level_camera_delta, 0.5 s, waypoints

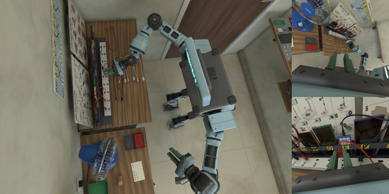R -136 1333 561, -89 32 -33, -35 0 94, 16. L 242 1005 13, -55 53 65, 20 -67 72, 22. Base. Camera 1436, 11 95 28, 99 -11 0

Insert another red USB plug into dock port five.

R491520498499500500484 L500500500
